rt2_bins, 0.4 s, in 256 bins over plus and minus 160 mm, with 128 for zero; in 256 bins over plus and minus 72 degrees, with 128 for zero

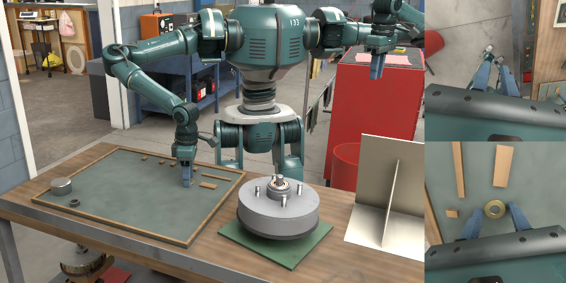R 341 -328 881, 0 0 -100, 97 -25 0, 51. L 300 272 1169, 0 0 -100, 54 -84 0, 22. Base. Camera 1386 -431 1444, -91 16 -39, 17 99 0

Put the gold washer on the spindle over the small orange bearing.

0 128 128 128 128 128 128 240 128 128 128 128 128 128 203 128 128 128
